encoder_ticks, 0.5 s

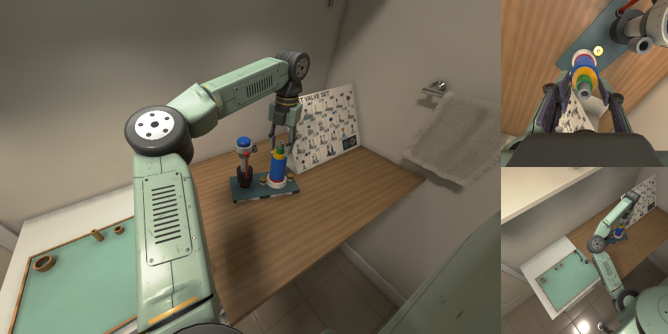R joints 5 112 86 76 70 99 -20, 630 -409 982, 0 1 -100, 89 45 1, 47. Torso joints 603. Base. Camera 228 -44 1342, 65 -40 -64, -52 -85 0
2104,3323,3025,2910,2840,3179,1823,47,603,0,0,2048

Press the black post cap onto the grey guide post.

2042,3346,2980,3010,2807,3184,1797,47,603,0,0,2048
